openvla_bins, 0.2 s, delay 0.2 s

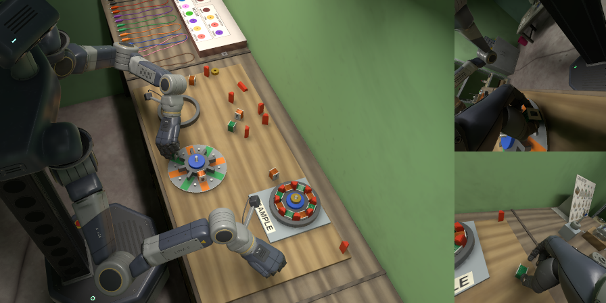R 123 302 1202, 15 41 90, 84 43 -33, 17, tips 15 24 125, 15 69 126, 7 43 74, -10 40 66, -21 38 59. L -186 6 1471, 24 69 68, 43 -71 56, 11, tips 15 -28 124, 16 -63 126, 6 -45 62, -10 -42 56, -22 -41 51. Base. Camera 2011, 0 -62 -79

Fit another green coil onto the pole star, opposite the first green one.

127 133 135 128 129 130 53 128 128 128 128 128 128 128 128 128 128 128 128 128 128 128 131 133 131 121 134 121 0 128 128 128 128 128 128 128 128 128 128 128 128 128 128 128 128 128 128
